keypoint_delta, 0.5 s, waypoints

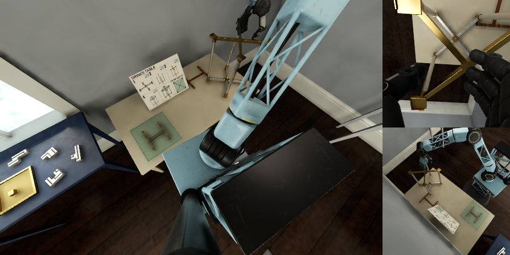R 349 473 841, 0 100 0, -61 0 79, 67, tips 0 -47 175, 30 45 178, 0 44 178, -30 45 178. Base. Camera 1615, 0 91 41, 100 0 0

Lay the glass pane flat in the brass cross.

R500500499498499504504499497t500500500i500500500m500500500r500500500 B368497523
